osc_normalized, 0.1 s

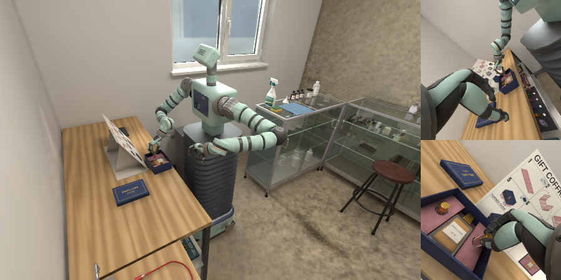R 388 -51 77, 8 0 -100, 100 6 8, 9, tips 14 28 104, 18 48 106, 4 50 105. L 277 310 232, 11 -32 -94, -31 89 -34, 33, tips 12 0 104, 16 -27 85, 1 -64 103. Base. Camera 712 1080 864, -48 -71 -51, -84 53 5

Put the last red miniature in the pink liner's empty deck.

[0.002, -0.003, -0.033, 0.000, 0.000, 0.000, 1.00, 0.000, 0.000, 0.000, 0.000, 0.000, 0.000, 0.000, 0.000, 0.000, 0.000, 0.000, 0.000, 0.000, 0.000, 0.000, 0.19, 0.000, 0.000, 0.000, 0.000, 0.000, 0.000, 0.000, 0.000, 0.000, 0.000, 0.000, 0.000]
